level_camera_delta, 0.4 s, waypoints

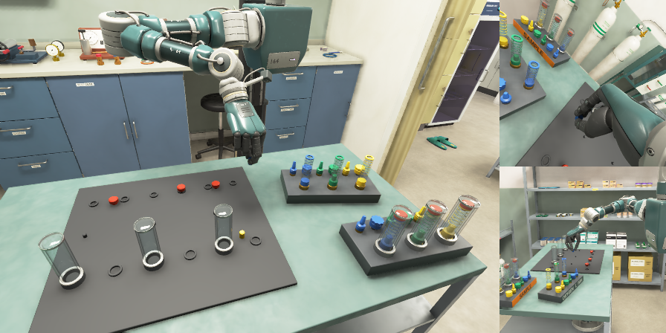R 19 354 557, 2 100 -4, 48 -4 -88, 4, tips 14 34 124, 23 51 126, 7 56 125, -9 41 61, -21 40 55. Base. Camera 501, 2 57 82, 100 -4 0

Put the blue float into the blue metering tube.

R616455515500500500496t501505499i500501499m500498499r500500500l500499500 B500500500
